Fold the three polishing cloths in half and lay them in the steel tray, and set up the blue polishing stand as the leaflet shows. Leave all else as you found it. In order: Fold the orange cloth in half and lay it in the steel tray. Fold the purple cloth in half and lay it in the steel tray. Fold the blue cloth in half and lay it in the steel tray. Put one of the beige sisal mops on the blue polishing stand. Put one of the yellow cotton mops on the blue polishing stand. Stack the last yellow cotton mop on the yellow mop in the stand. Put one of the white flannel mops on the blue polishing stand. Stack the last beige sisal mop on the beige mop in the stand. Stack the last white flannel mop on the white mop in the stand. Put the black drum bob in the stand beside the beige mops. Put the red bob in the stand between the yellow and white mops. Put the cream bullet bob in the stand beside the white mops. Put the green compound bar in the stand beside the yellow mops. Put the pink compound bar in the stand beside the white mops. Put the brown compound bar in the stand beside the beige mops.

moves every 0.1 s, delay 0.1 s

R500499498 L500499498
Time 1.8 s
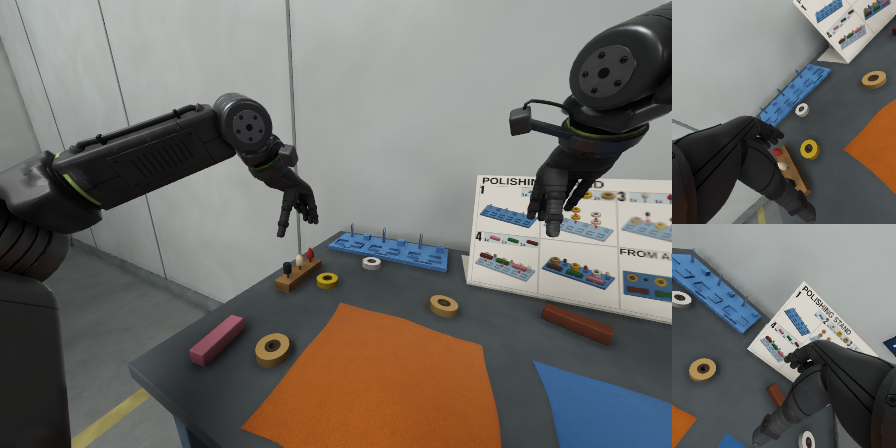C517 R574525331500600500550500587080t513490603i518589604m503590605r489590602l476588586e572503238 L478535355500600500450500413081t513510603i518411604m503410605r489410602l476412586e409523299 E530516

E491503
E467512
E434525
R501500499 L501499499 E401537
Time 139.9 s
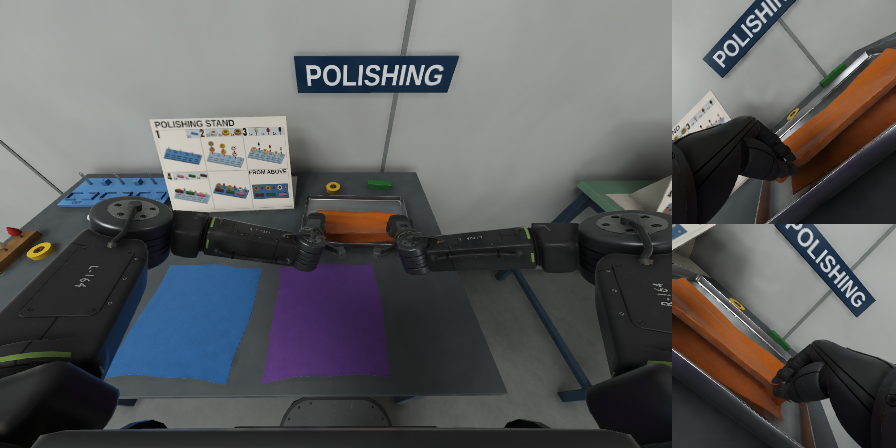C548 R538634358501591542503458591000t512535605i519546606m502546605r489546603l475549593e598565293 L485634360501591541498541409001t512467605i518454606m503453606r489455602l476453592e418570303 E500548

R501481491488500500500t500495500i499504500m501504500r500504499l501503499 L497480492488500500500t500505499i500496499r500496500e495476502
R502477487485500500500r500503500 L496477487485500500500r500497500
R502476482483499500500i500499500 L496476482483500501500t500500501i500501500
R502478479482499501500m500499500 L496478478482500501500
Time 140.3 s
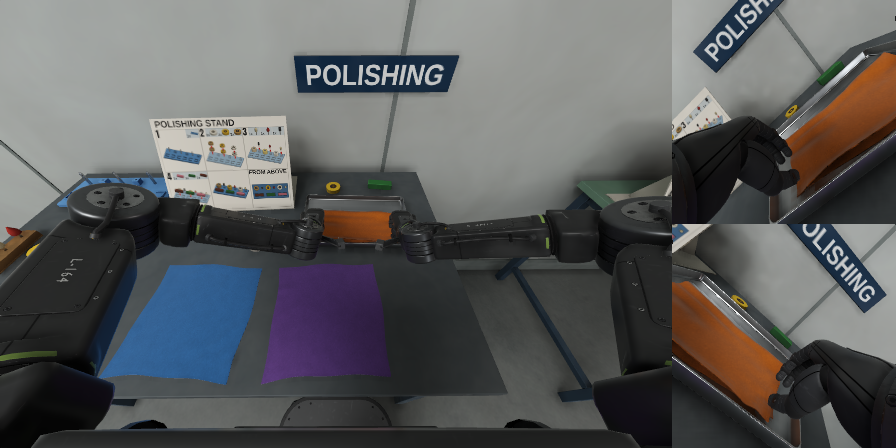C548 R539628356501596530503470595018t513524604i517555605m504554605r489553602l476555592e599558292 L484628357501595530498530405017t513476604i518446605m503447605r489447602l477445592e416562303 E500548

R501480476482500501500 L496480476482500501500
R501482475483500501500 L496482476483500500500
R500486479486500500500 L497486479486500500500
R500490484490500500500 L498490485489500501500
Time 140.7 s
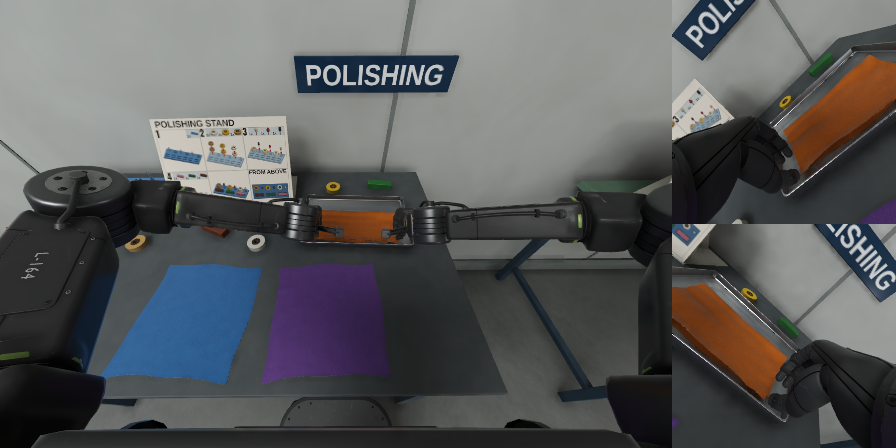C548 R540622348500600509503491600016t513525605i517554605m504553605r489554602l476556592e602550290 L483622349500600510498510400016t513475605i518447605m503447605r489446602l477445592e412555302 E500548

R499494491494500500500 L498494491
L499497496
R500498498
hold
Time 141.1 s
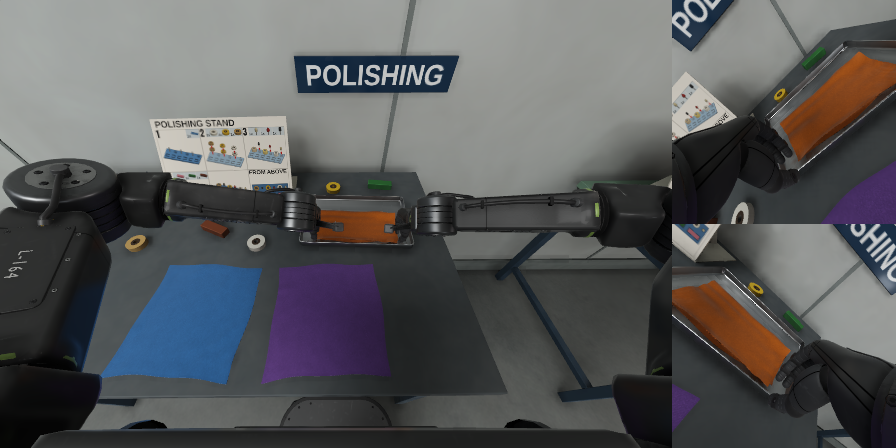C548 R540619344500600500503500600016t513525605i517554605m504553605r489554602l476556592e603548289 L482619345500600500498500400016t513475605i518447605m503447605r489446602l477445592e412553301 E500548

hold
R500500499e499497501
Re497496502 L500500499e500497502
Re497495503 Le502495501
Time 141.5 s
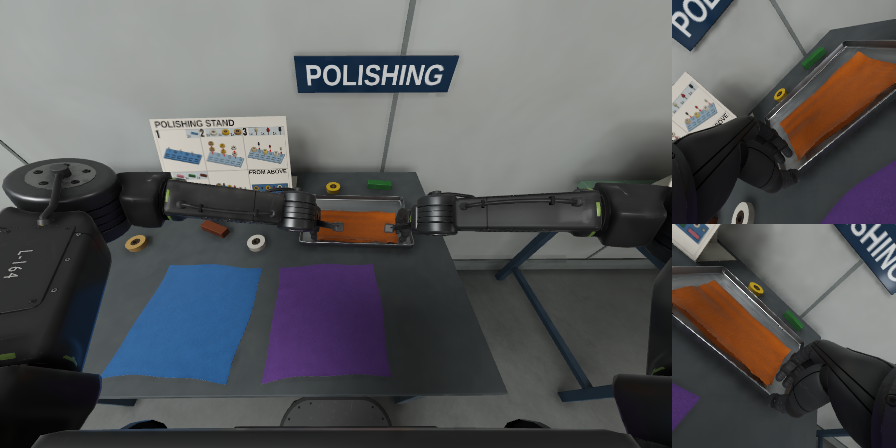C548 R540619343500600500503500600016t513525605i517554605m504553605r489554602l476556592e603547289 L482619345500600500498500400016t513475605i518447605m503447605r489446602l477445592e412553301 E500548

R499500499e497494504 Le502493501
Re496492505 Le502493501
Re496491505 L499500499e502492501
R500500499e495490505 Le503491501
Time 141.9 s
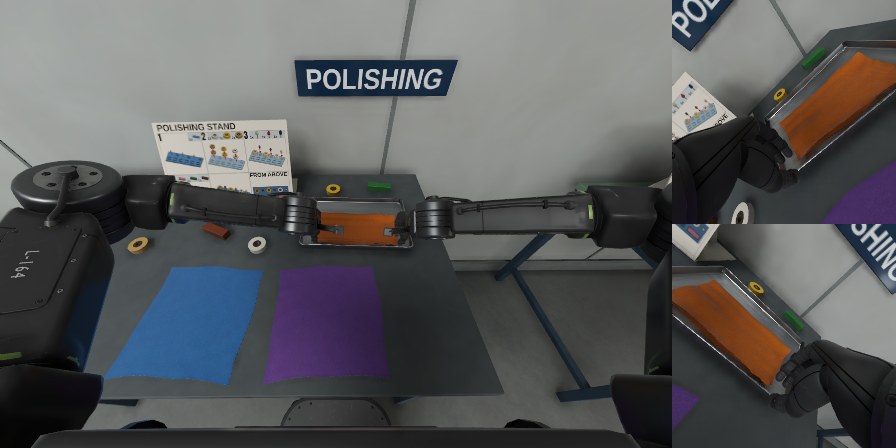C548 R540623343500600500503500600016t513525605i517554605m504553605r489554602l476556592e603549290 L482623345500600500498500400016t513475605i518447605m503447605r489446602l477445592e412554302 E500548

Re496490505 Le504491501
Re496490504 Le504492501
Re496492504 Le503492501
R499499499e497494503 L500499498e503494501
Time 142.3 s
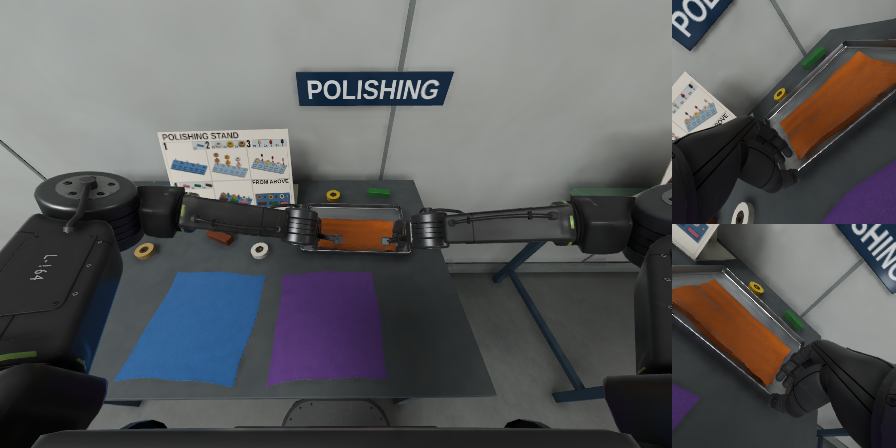C548 R540631344500600500503500600016t513525605i517554605m504553605r489554602l476556592e601553291 L482630345499600500498500400016t513475605i518447605m503447605r489446602l477445592e413559302 E500548

R499498499e498496502 Le501496500
hold
L499499499
hold
